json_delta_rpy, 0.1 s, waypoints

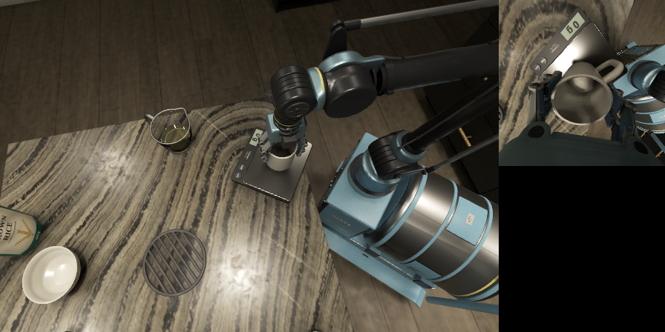R 570 296 130, 0 1 -100, -72 -69 0, 82. Camera 453 599 811, 22 -29 -93, -83 -55 -2

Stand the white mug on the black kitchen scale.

{"arm": {"position": {"x": 0.0, "y": -0.2, "z": -12.6}, "rotation": {"roll": 0.1, "pitch": -0.1, "yaw": 0.4}, "grip": 0.60}}
